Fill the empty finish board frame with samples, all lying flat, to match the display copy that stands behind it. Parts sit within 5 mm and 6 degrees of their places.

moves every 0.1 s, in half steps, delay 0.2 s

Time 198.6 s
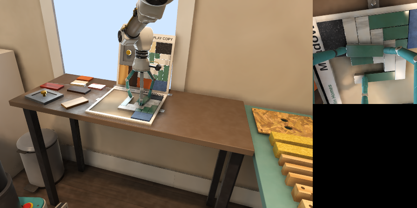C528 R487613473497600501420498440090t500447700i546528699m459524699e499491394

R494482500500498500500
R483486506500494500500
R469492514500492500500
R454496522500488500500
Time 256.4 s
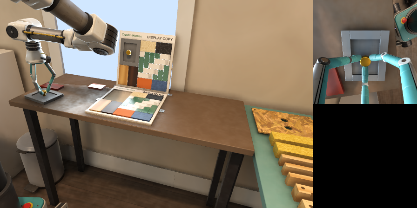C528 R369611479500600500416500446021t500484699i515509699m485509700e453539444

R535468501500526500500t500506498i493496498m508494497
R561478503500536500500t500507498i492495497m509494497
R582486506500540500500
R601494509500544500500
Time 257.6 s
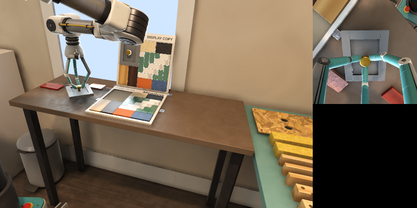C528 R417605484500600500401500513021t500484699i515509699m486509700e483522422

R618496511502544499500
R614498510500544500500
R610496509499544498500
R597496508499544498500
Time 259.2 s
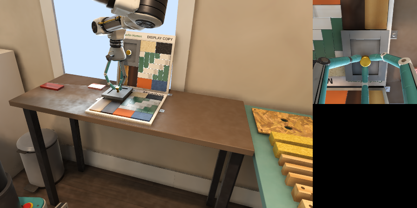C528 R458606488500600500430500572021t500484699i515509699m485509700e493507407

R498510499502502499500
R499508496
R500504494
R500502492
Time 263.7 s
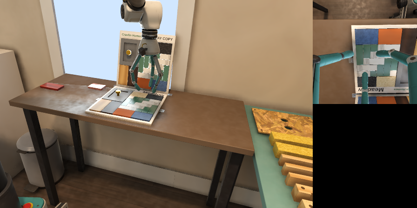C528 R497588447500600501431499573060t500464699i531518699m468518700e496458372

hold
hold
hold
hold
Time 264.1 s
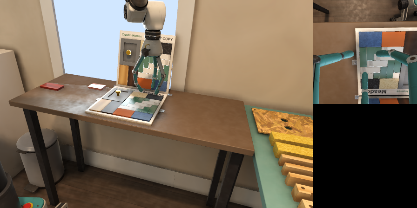C528 R499588445500600500431500573060t500464699i531518699m468518700e495458372

hold
hold
hold
hold
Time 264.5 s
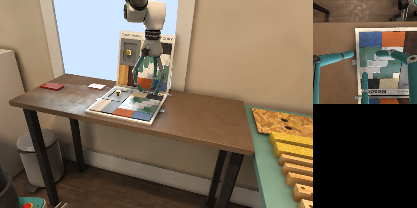C528 R499588445500600500431500573060t500464699i531518699m468518700e495458372

hold
hold
hold
hold
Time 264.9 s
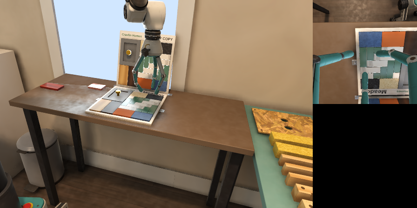C528 R499588445500600500431500573060t500464699i531518699m468518700e495458372

done
